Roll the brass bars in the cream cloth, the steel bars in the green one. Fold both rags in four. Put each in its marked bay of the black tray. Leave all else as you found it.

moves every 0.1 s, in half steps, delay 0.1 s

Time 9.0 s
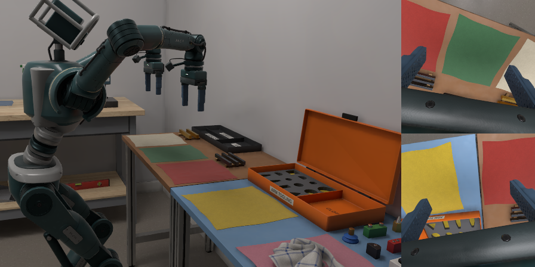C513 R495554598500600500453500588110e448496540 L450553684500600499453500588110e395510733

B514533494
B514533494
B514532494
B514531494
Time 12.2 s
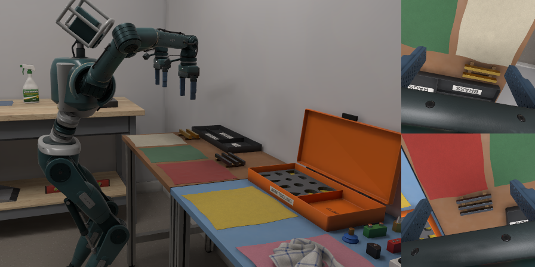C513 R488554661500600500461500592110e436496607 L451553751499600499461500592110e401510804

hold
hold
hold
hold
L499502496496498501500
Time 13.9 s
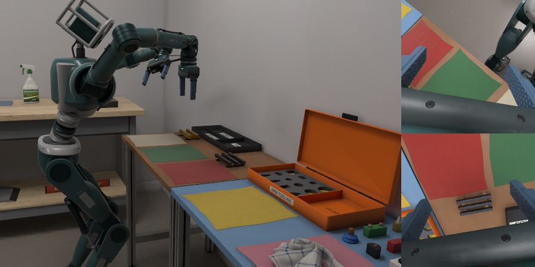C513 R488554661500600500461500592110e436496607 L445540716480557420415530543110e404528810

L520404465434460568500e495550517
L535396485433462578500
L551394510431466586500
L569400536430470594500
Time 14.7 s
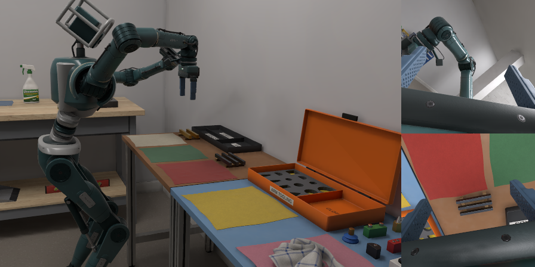C513 R488554661500600500461500592110e436496607 L474503731528453416440424523110e400553815

L618536631417496614500e474560508
L615576630414500616500
L604612620416500616500
L591646602423500613500
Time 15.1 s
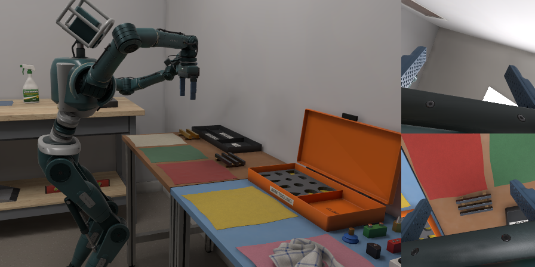C513 R488554661500600500461499592110e436496607 L499519759574455450510434574110e394566817

L571666574438498605500
L551676547458494596500e491530492
L531668521482496586500e502524488
L515658505504502578500e512502490
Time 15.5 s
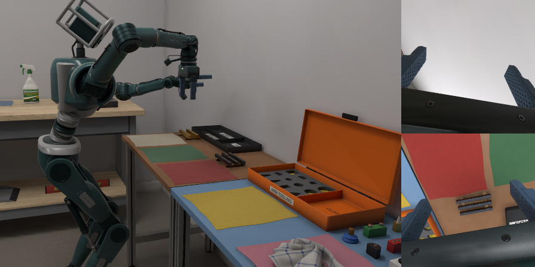C513 R488554661500600500461500592110e436496607 L510556770592504461539483590110e392572816

L500638500522506566500e519484493
L488626500535510558500
L477608506544516552500
L469592517549520549500
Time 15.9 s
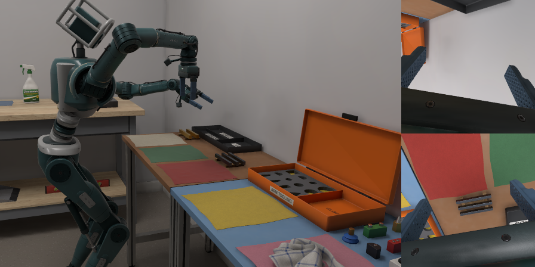C513 R488554661500600500461500592110e436496607 L508585771576553462553484583110e397567814

L464574524547522544500
L458560532546524542500
L456544535542524541500e526456488
L453530539536522538500e524456490
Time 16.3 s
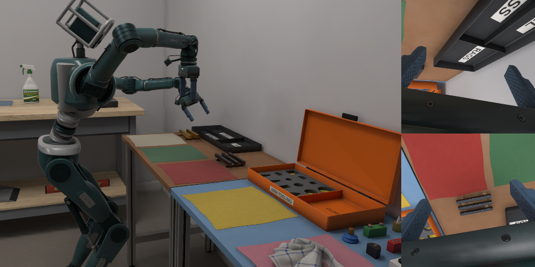C513 R488554661500600500461500592110e436496607 L499598777547585475573479564110e403558812

L453518541531520535500e518464491
L455510539527520533500e516468490
L460504536523518530500e514468490
L462498532520514528500
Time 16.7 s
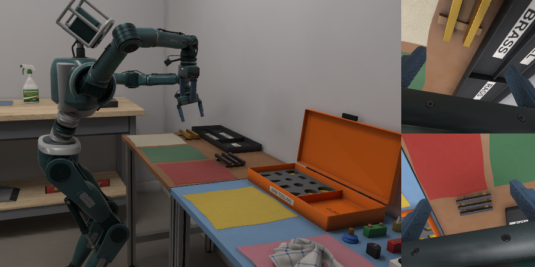C513 R488554661500600500461500592110e436496607 L489601786521597488587487548110e406551810

L467492529517512523500
L470490525513510520500
L474492522511508518500
L483492516508506513500
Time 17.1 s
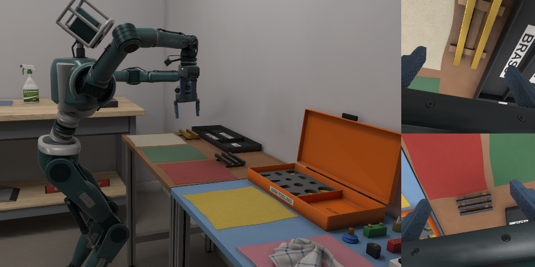C513 R488554661500600500461500592110e436496607 L482599791504600498592497540110e407547809

L489494508505504509500
L493498505
hold
hold
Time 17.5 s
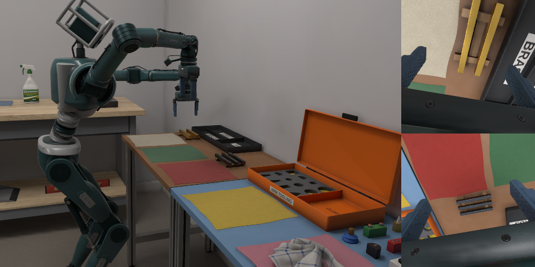C513 R488554661500600500461500592110e436496607 L481598793500600500592500538110e408546809

hold
L510524500500502500484e508504491
L520550501500502500468e515516480
L522558504e516524478
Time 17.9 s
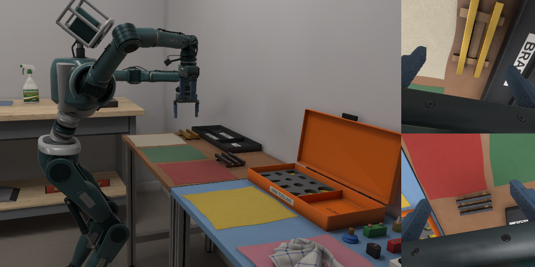C513 R488554661500600500461500592110e436496607 L483604793500600500593500538110e410548806

L520558503500502500463
L516550503
L510544500
L504538499
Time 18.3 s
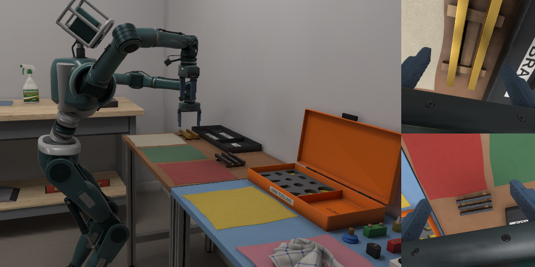C513 R488554661500600500461500592110e436496607 L486615793500600500593501537089e413553802

L502538500
L502536500
L500532500
L500518500
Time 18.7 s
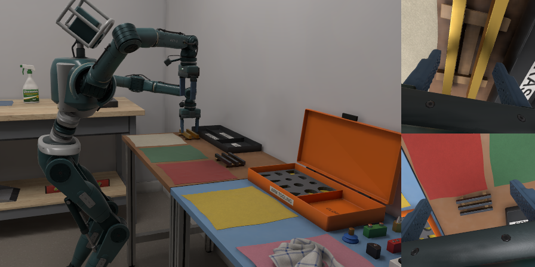C513 R488554661500600500461500592110e436496607 L486622793500600500593500537073e413557800

hold
hold
hold
L500500502500500500489
hold
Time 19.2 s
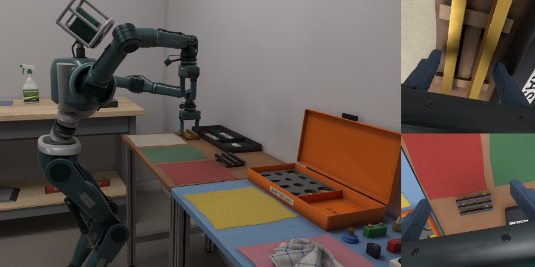C513 R488554661500600500461500592110e436496607 L486624793500600500593500537072e413558800

L500500500
hold
L500500500500500500490
hold
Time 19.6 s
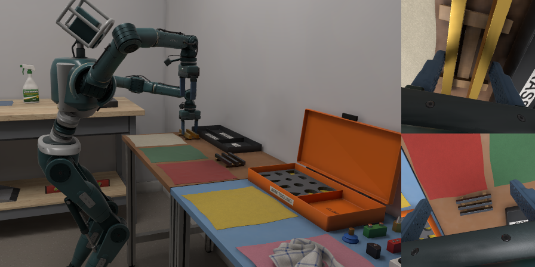C513 R488554661500600500461500592110e436496607 L486624794500600500593500537062e413558800

L500500500
hold
L500500500500500500490
hold
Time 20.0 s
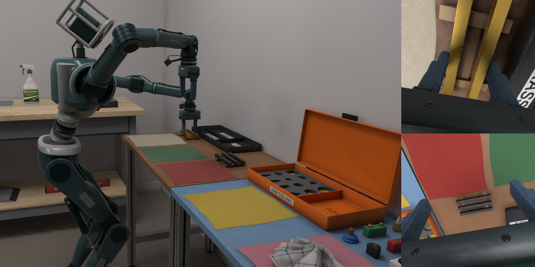C513 R488554661500600500461500592110e436496607 L486624794500600500593500537043e413558800

hold
hold
L500500500502500500490
hold
hold
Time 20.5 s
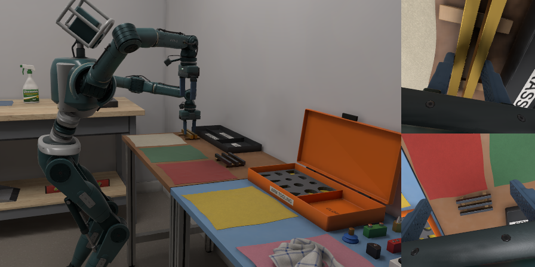C513 R488554661500600500461500592110e436496607 L486624794500600501593500537032e413558800

hold
L500500500498500500492
hold
L500500500
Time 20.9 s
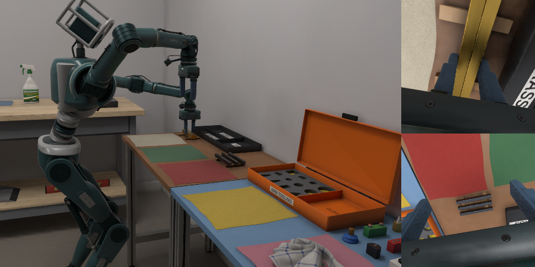C513 R488554661500600500461500592110e436496607 L486624794500600500593500537028e413558800

hold
L500500500500500500488
hold
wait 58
L496482499
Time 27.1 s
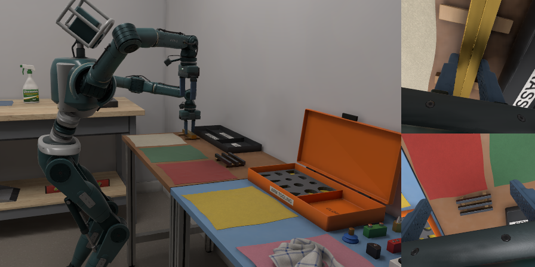C513 R488554661500600500461500592110e436496607 L486624794500600500593500537027e413558800

L490466496
L483456493500500498500
L472460487e478476535
L460470483
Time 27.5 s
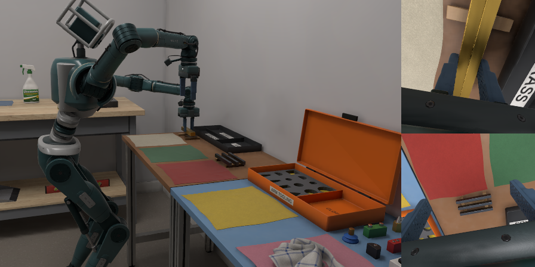C513 R488554661500600500461500592110e436496607 L483618792500600500593500537027e409554806

L449478477500500500500
L437486476
L430488472
L426492470
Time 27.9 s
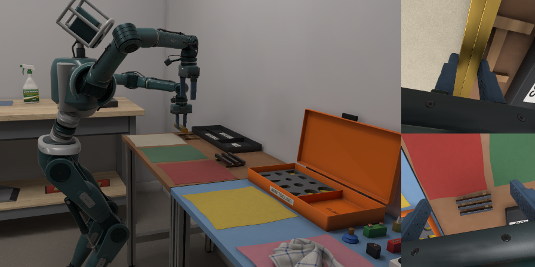C513 R488554661500600500461500592110e436496607 L471615787500600500593499537027e400554815

L424496467
L422500467e458498532
L422500467e461496528
L424500467e466498523
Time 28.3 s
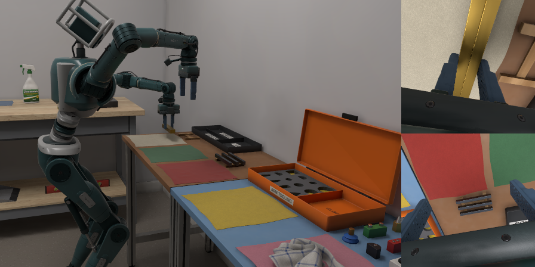C513 R488554661500600500461499592110e436496607 L454615780500600500593499537027e391554822

L426502468
L435506473
L445510477
L457516481
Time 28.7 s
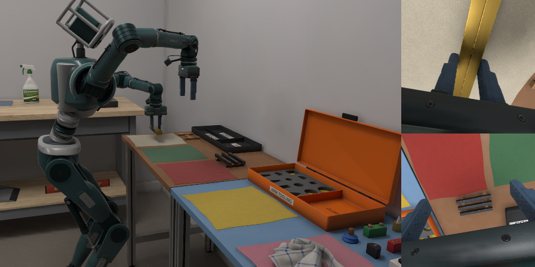C513 R488554661500600500461500592110e436496607 L439616774500600500593500537027e385555826

L468520487
L479524493
L490524496
L496512497
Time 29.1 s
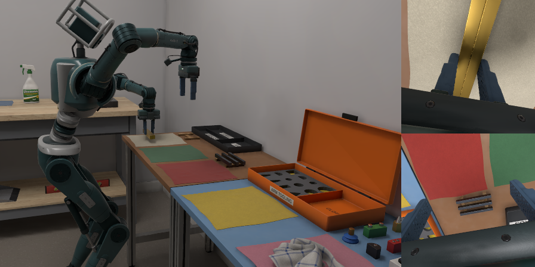C513 R488554661500600500461500592110e436496607 L432622771500600500593500537027e383559826

L498500498
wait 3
L500496500
hold
L500498500
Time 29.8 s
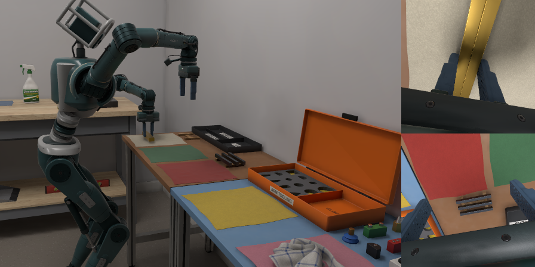C513 R488554661500600500461500592110e436496607 L432624771500600500593500537027e383559826

L500500500
L500502500
L500502500
L500502500
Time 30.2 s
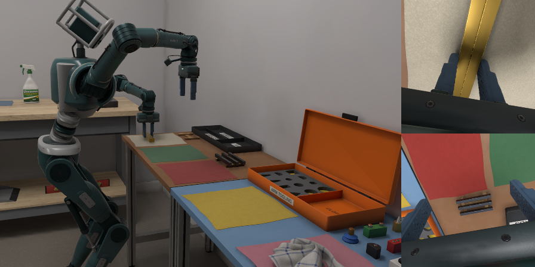C513 R488554661500600500461500592110e436496607 L432625771500600500593500537027e383560826

L500502500
L500502498
L500502498
L500500500
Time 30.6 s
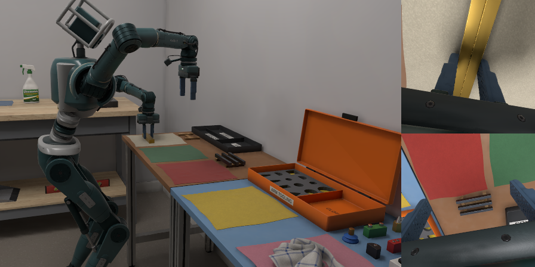C513 R488554661500600500461500592110e436496607 L432626771500600500593500537027e383560826

L498502502
L500504500
L500508500
L498510502
L498500500
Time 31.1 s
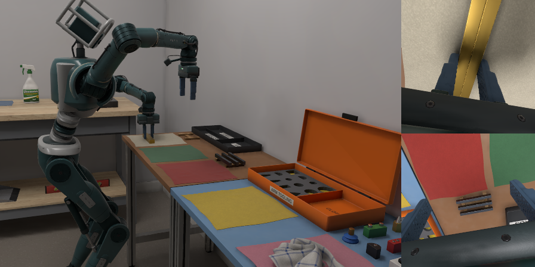C513 R488554661500600500461500592110e436496607 L432626771501600500593499537027e383560825

hold
hold
hold
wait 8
L498490502
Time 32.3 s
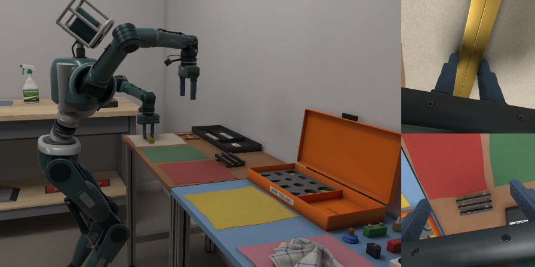C513 R488554661500600500461500592110e436496607 L432626771500600500593500537027e383560825

L499482504
L511480506
L517484507
L521490507
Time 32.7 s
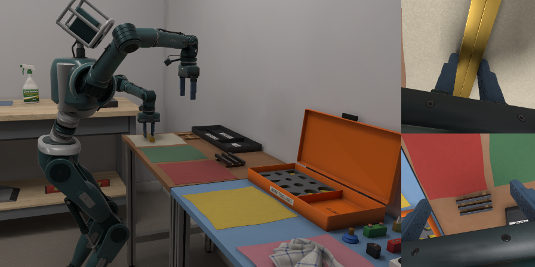C513 R488554661500600500461500592110e436496607 L434624772500600500593500537027e383559826

L519496507
L513500506
L504504503
L500506500
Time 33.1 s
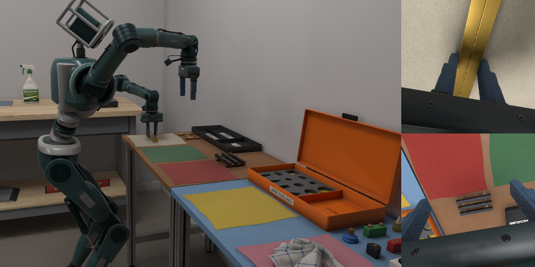C513 R488554661500600500461500592110e436496607 L437625773500600500593500537027e384560825

L500506498
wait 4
L500500500
hold
hold
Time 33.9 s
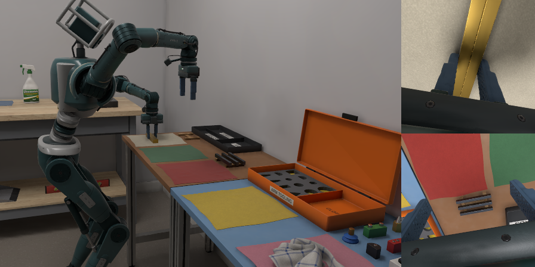C513 R488554661500600500461500592110e436496607 L437627773500600500593500537027e384560825

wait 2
L498498500500500500512
hold
L500500500
hold
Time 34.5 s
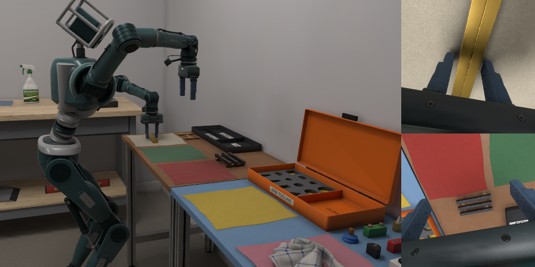C513 R488554661500600500461500592110e436496607 L437626773500600500593500537039e384560825

hold
hold
L498480500
L496462499
L494458501500498500500
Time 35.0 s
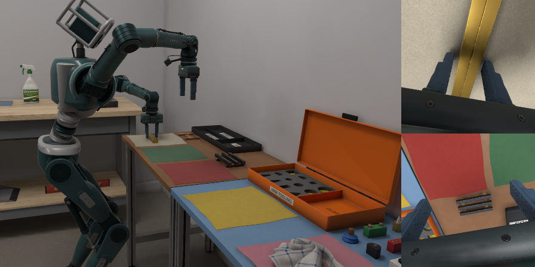C513 R488554661500600500461500592110e436496607 L436623773500600500593500537039e384559825

L487462504
L474468508
L464472510500500500497
L453482513
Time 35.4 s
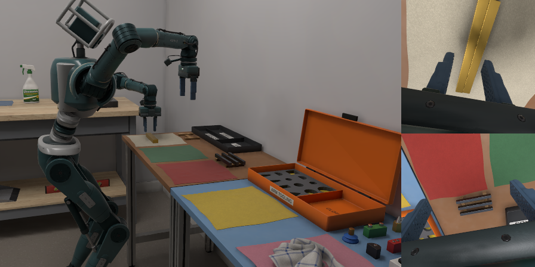C513 R488554661500600500461500592110e436496607 L432615774500600500593500538039e380555828

L449492514500500500497
L444502517
L444506517500500502496
L444508517
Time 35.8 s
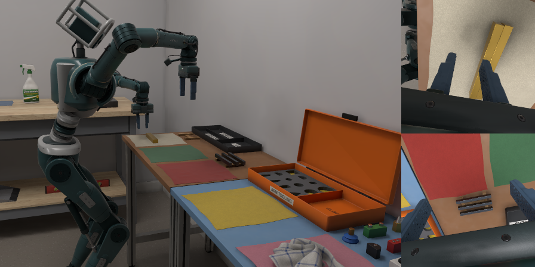C513 R488554661500600500461499592110e436496607 L420614778500600500593500538030e368554832

L449508516
L468506511
hold
L500500500
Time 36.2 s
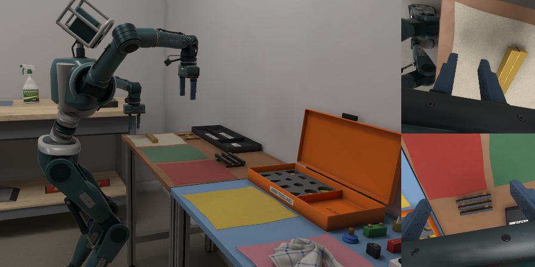C513 R488554661500600500461500592110e436496607 L412615780500600500593500538030e360554834

hold
hold
hold
R503498496502500498500
R504496490505502497500
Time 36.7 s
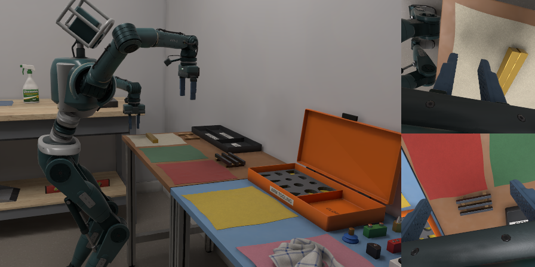C513 R488554661500600501461499592110e436497607 L412615780500600500593500538030e361554834

R504496487507502497500e488506484
R507496483509502495500e485506481
R509496479511502494500e482510475
R510496475513502492500e479516470
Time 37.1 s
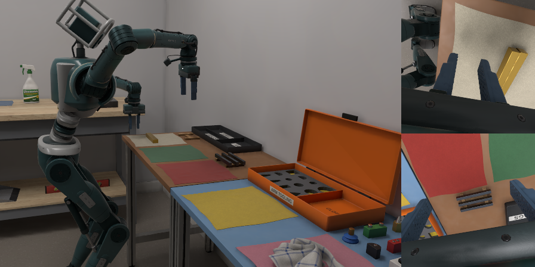C513 R490553657504600508462494592110e433499602 L412615780500600500593500538030e361554834

R510496475513502492500e477522468
R510496475516502490500e477526466
R512498476520500489500e476532462
R512500478522500489500e476538462
